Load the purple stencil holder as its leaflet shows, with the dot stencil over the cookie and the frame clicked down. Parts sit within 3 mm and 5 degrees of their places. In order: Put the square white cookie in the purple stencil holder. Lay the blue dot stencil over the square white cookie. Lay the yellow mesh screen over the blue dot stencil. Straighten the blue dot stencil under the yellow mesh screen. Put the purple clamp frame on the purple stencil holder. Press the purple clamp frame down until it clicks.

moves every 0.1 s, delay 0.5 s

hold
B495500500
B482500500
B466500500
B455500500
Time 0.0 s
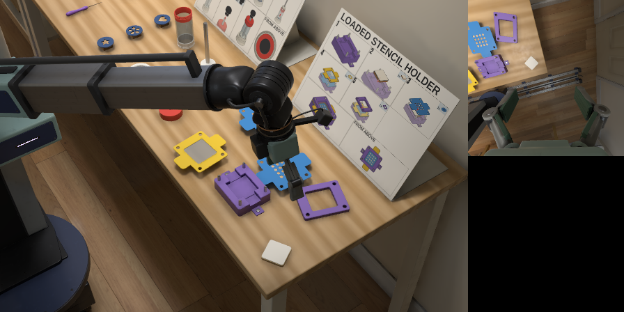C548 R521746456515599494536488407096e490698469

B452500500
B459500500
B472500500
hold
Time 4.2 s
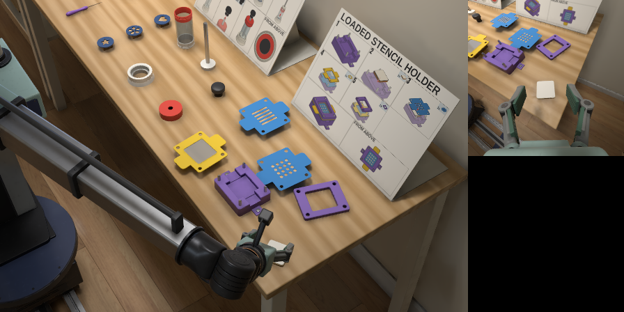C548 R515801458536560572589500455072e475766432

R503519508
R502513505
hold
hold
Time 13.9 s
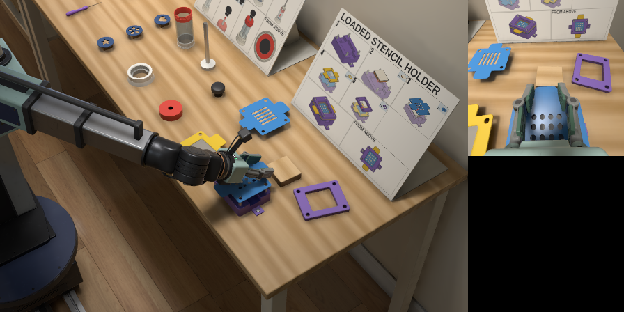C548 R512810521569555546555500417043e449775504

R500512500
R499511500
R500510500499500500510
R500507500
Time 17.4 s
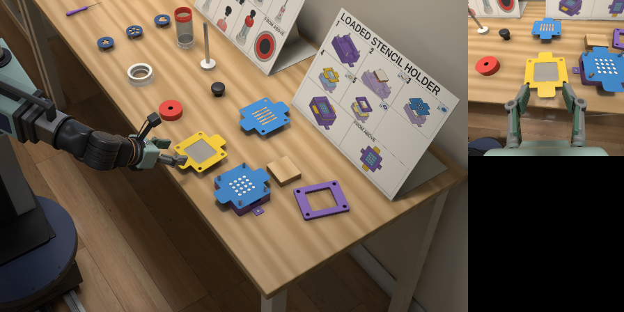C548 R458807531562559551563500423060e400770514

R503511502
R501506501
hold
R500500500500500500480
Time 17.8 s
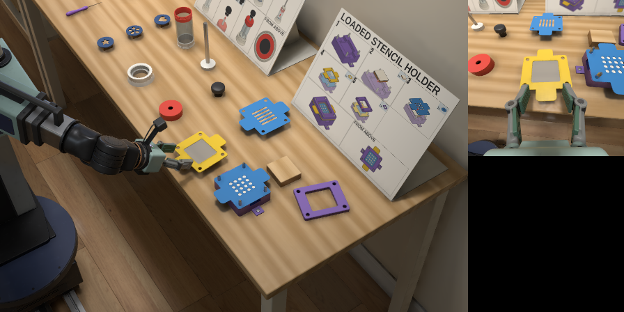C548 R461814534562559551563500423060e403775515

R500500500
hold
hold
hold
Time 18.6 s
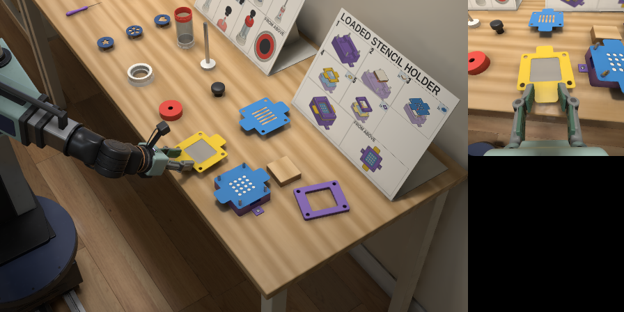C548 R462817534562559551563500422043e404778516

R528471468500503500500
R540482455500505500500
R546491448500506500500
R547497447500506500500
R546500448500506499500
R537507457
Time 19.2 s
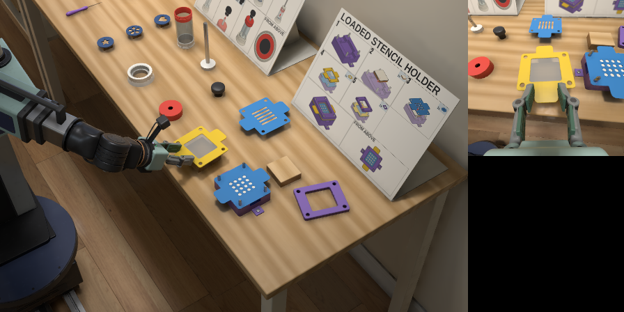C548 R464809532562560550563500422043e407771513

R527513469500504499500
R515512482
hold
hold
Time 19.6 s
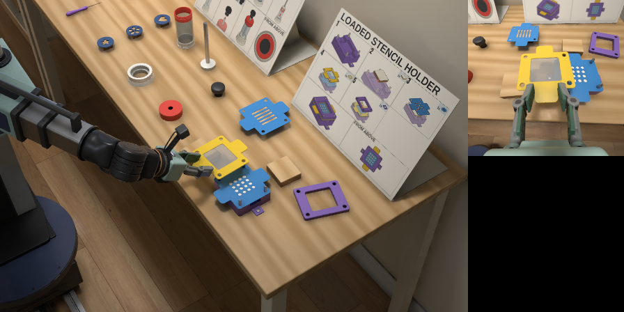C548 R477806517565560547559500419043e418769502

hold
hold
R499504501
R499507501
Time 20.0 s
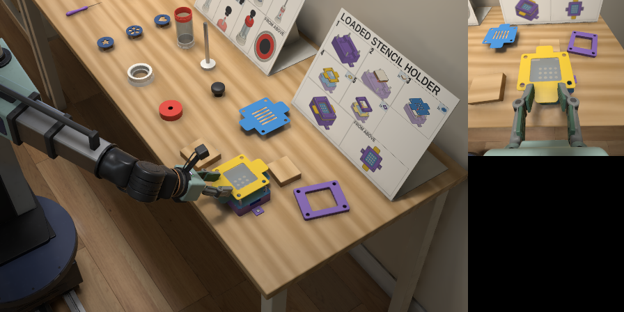C548 R487809505567559544555500416043e427772493

R499510501500501500500
R500510500
R500511500
R500510500500500500513
R500507500
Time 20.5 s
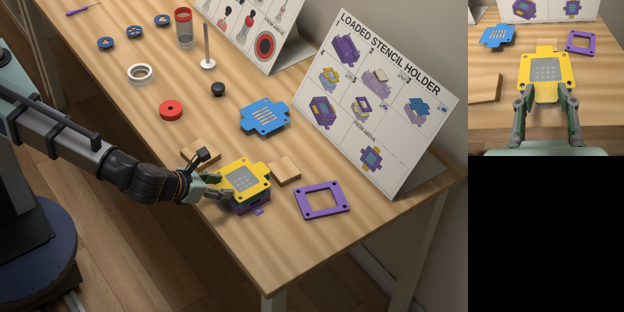C548 R487810505568559544554500416043e427773492

hold
hold
hold
hold
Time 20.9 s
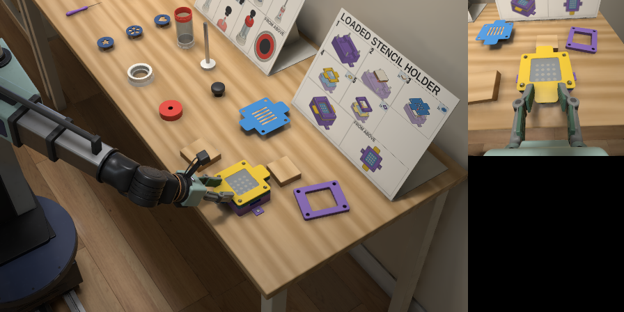C548 R487813505568559543554500416043e427776493

hold
hold
hold
hold
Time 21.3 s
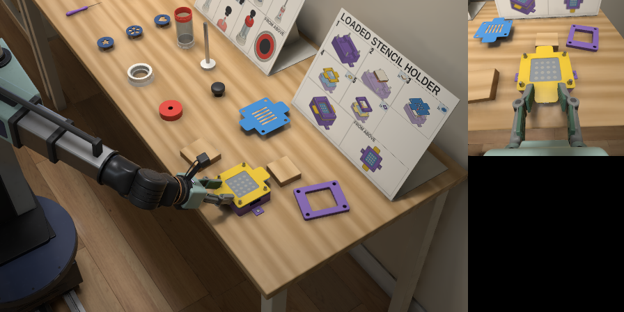C548 R487815505568559543554500416043e427777493

R499487498
R502475496500501500497
R518471493500503500500
R537477491501507500493
R555488490501509499500
R563495489501510498497
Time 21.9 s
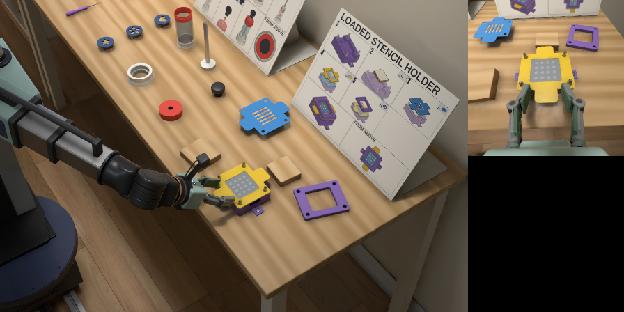C548 R487815505568559543554500416056e427777493

R566500489501511498500
R567502489500511498497
R567502489500511498500
R567502490500511498497
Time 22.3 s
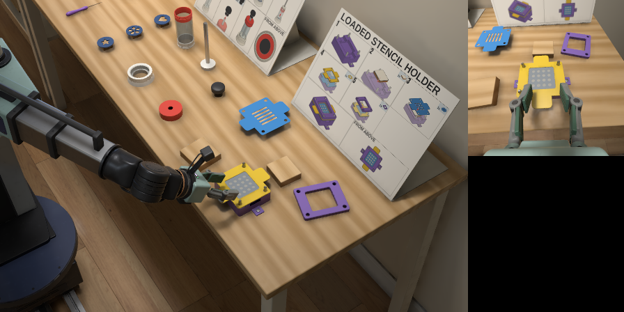C548 R492807503569559541551500414049e431771492

R565502490501510498500
R561501491501510498500
R550501492500508498500
R538501494500506499500
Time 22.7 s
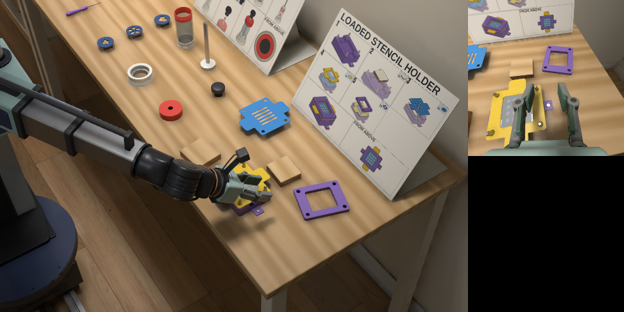C548 R513806499575558533541500409043e448771492

R523500497500504499500
hold
R503500499
hold
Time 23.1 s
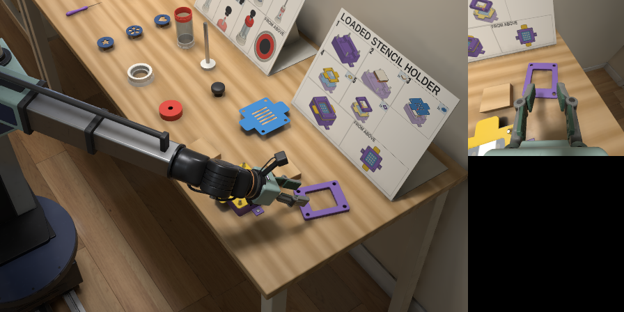C548 R535807496579556525530500405040e467772492

hold
hold
R505514501
R509526502
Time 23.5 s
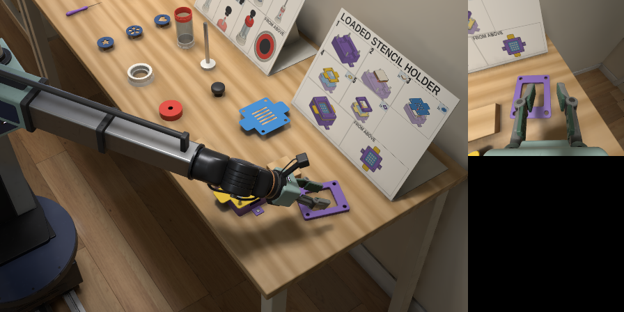C548 R545807495581555520524500403040e476773493

R512534503
R511532502
R508527502
R506522502
R504514502
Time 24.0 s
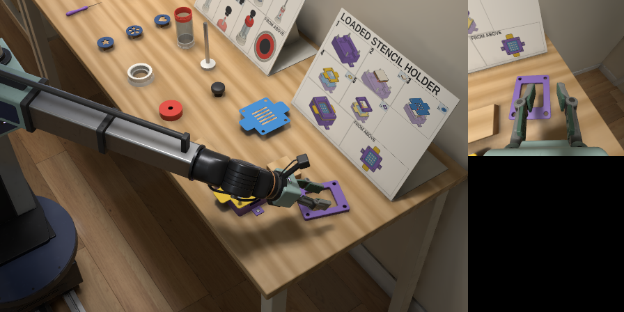C548 R546809495581555520524500403040e476774493

hold
hold
R500501500500500500460
hold
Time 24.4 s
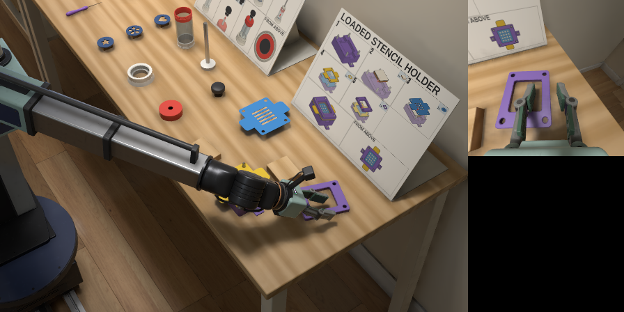C548 R549819495581555520524500403040e480783493

hold
hold
hold
hold
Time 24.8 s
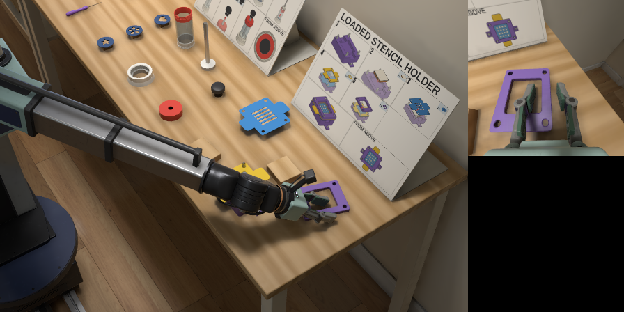C548 R550822496581555520524500403040e481786493

hold
hold
R500486500
R499471500
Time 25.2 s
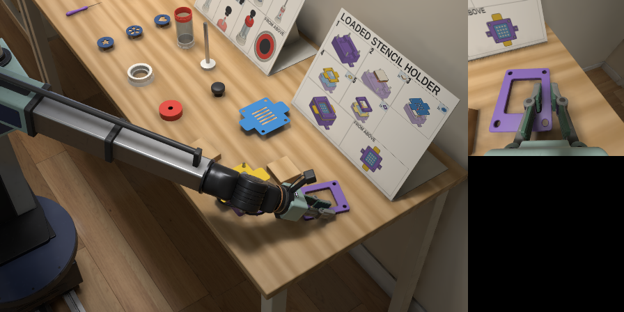C548 R550822496581555520524500403016e481787493

R493455502
R487450504500501499500
R485459504501504493500
R485474504502508487500
R483488504502512483500
R479494504502515482500
R474496505502517483500
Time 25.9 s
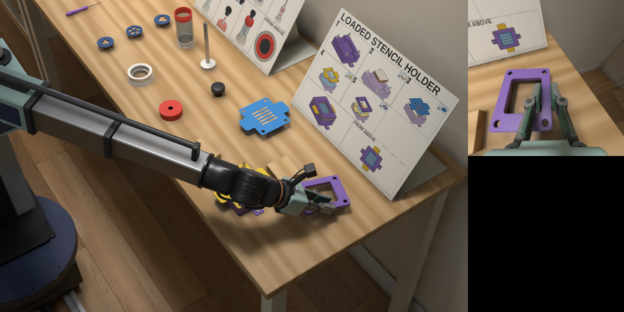C548 R549812496581555520524500403016e479776494

R470498506502519485500
R468499506501520487500
R467499506501521489500
R466499506501522491500
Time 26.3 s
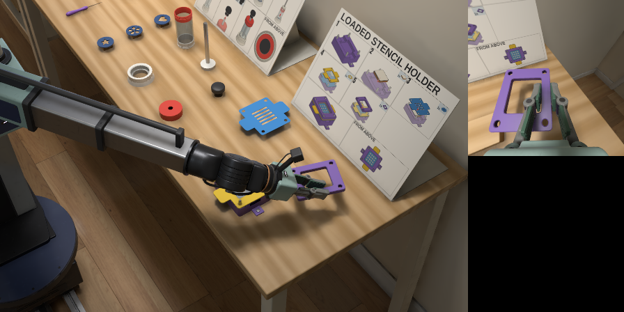C548 R544804497589543513515499401016e468777500

R465499506502523493500
R465499507502523496500
R464500506503523498500
R464501506504523501500
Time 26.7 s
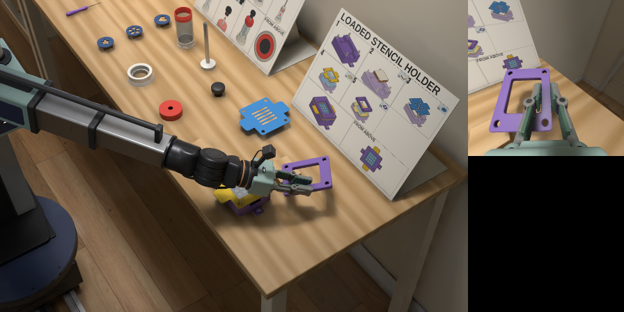C548 R535803499596528496496500400016e457782509

R464501507504523504500
R465501507505523506500
R466501507506522508500
R466501507507521509500
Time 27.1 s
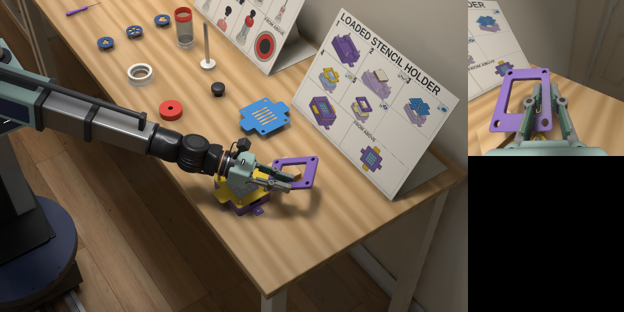C548 R524802501594520472471503404016e447786523

R466501507508520511500
R467502508509519512500
R469501507510518513500
R475502506510516514500
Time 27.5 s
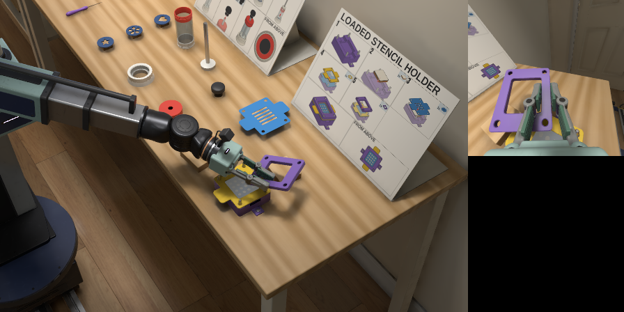C548 R511802504581525447445506417016e440782539

R480504505510514514500
R484511505508510510500
R486518504
R489516503
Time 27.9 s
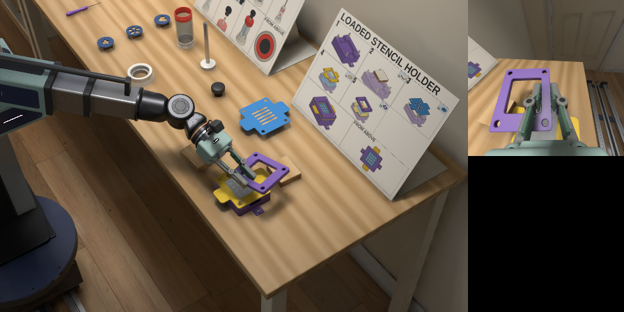C548 R501802506566537435428505430016e439777545

R494510501
hold
hold
hold
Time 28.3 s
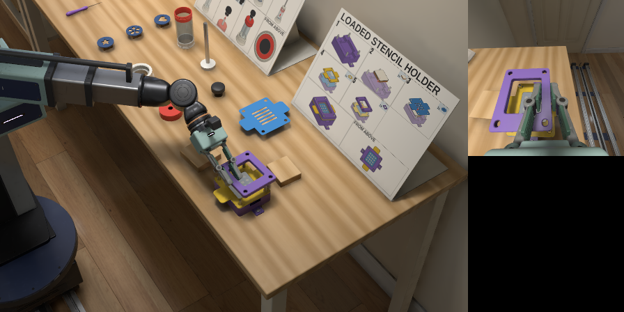C548 R493805508547554430417500444016e441772550

hold
R501504500
R501509500
R501513500
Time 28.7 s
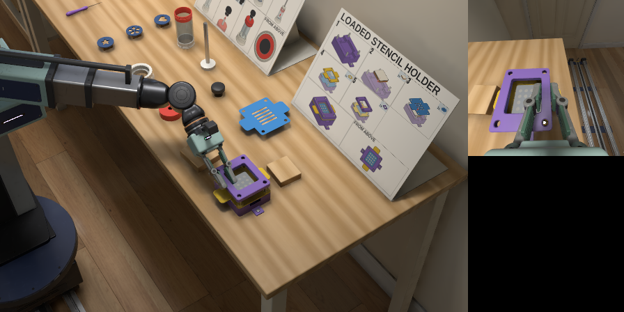C548 R491808508546555430416500445016e440774550

R501514500500500500540
R501510500500500500540
R500506499500500500540
R500502500500500500540
R500501500500500500530
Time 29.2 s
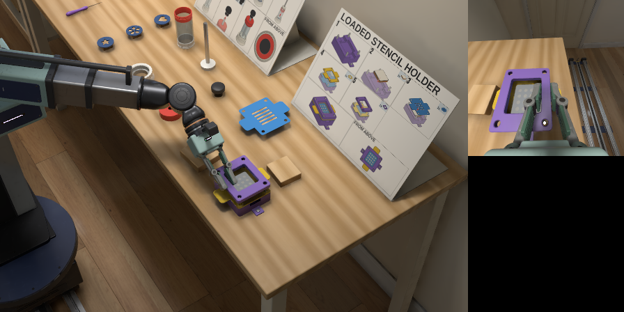C548 R491809508546555430416500445016e440775550

R500500500
hold
hold
hold
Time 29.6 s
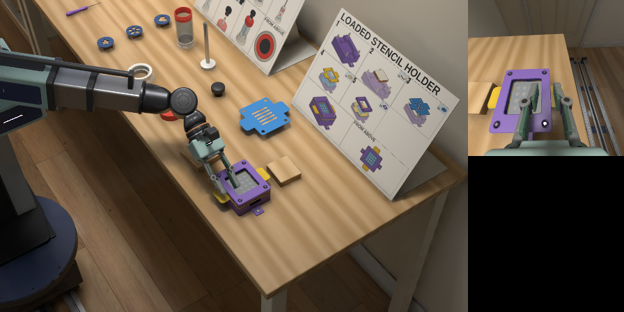C548 R491813508546555430416500445038e440778550

R505491503
R511484507
R519484512
R525490515500501500500
R521500513
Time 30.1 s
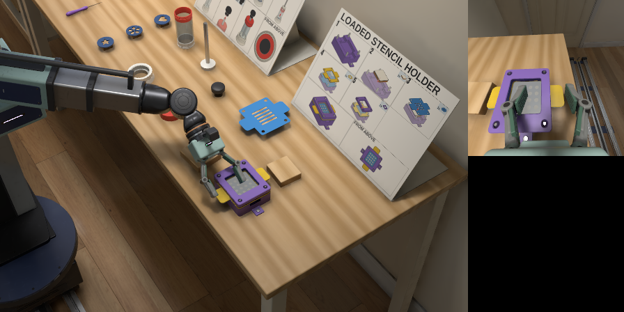C548 R491813508546555430416500445068e440778550

R514508509
R506511504
R502511501
R501510499
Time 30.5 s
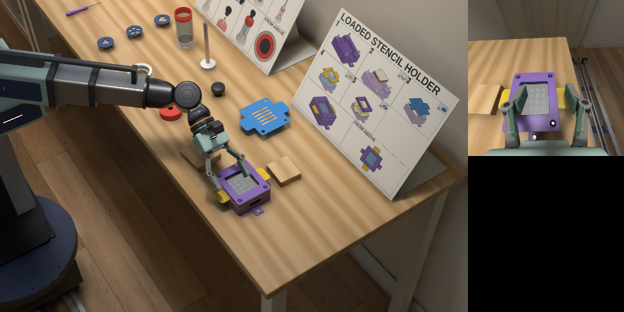C548 R495809511546555430416500445068e443775551

R501511498
R501513498
R502515498501500501500
R502516498
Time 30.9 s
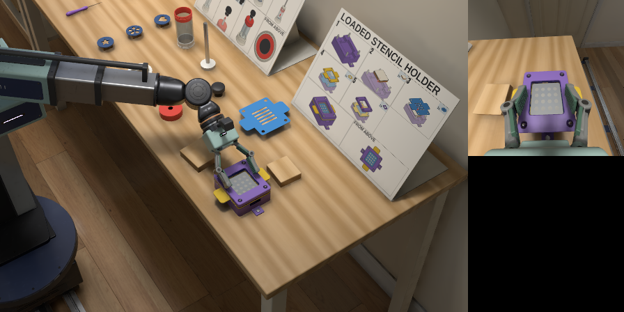C548 R500811513545555430416500446068e449776554

hold
hold
R501501499
R499485502502500502509
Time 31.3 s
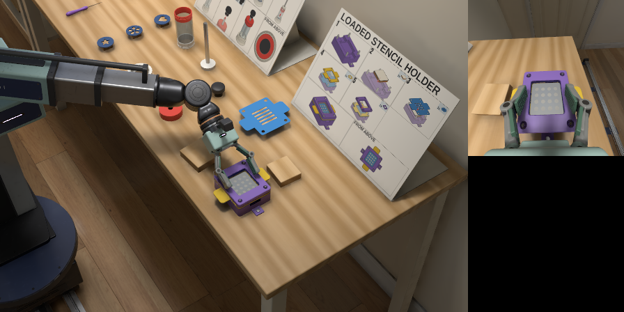C548 R500811513546554429416500446069e449777554

R493467511
R486449521501500500522
R479444530
R478447534500500500506
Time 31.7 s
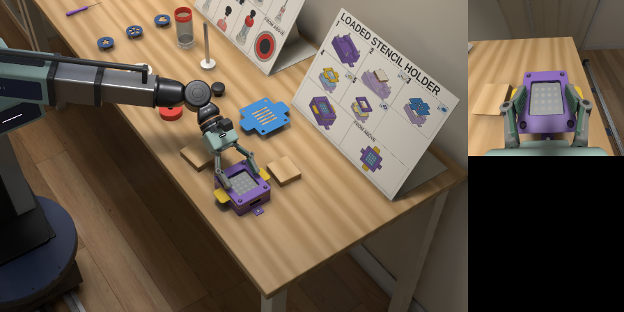C548 R500812513546553429416500446069e449778555

R480455530
R485465524
R491479514
hold
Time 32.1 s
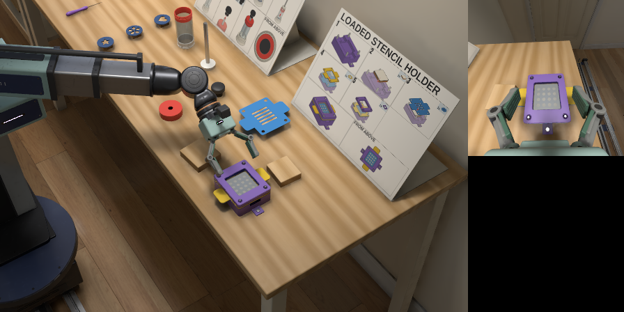C548 R497801517546555430416500446090e447770557

hold
hold
R500500500
hold
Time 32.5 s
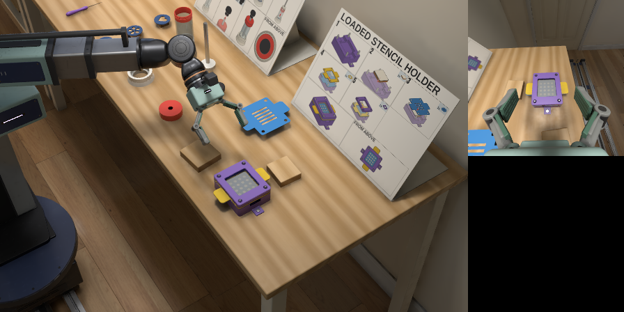C548 R491786527545555430416500446096e440756565

hold
hold
hold
hold
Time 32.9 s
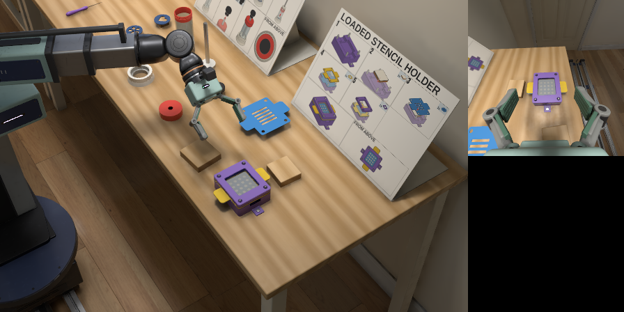C548 R490785528545555430416500446096e439754567

hold
hold
hold
hold
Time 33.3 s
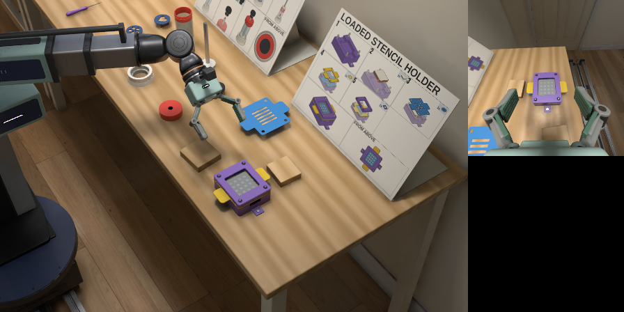C548 R490785528545555430416500446096e439754567

hold
hold
hold
hold
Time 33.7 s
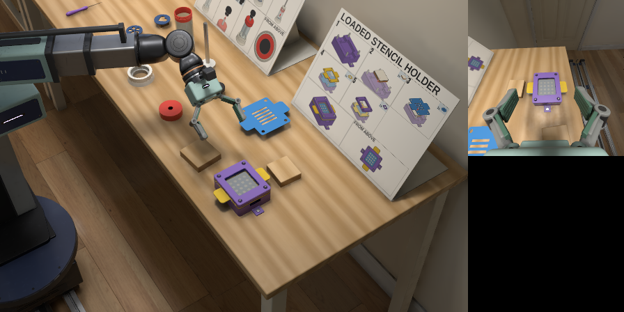C548 R490785528545555430416500446096e439754567

done
